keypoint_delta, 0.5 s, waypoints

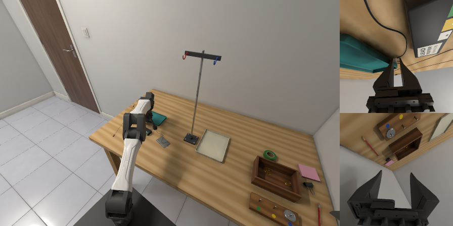R 509 519 120, 24 63 74, -57 -53 63, 75. L -175 705 782, -35 82 45, -80 -1 -60, 17. Camera 1518, 0 62 78, 100 0 0

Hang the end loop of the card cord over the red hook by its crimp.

R500500500 L500500501514500511487499490
